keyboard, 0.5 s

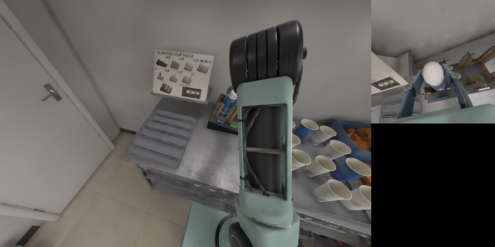R 303 436 666, 3 76 64, 94 20 -28, 58. Base. Head 17 47. Camera 1570, 0 73 68, 100 0 0

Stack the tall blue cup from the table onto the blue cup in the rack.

> a1 f7 x7
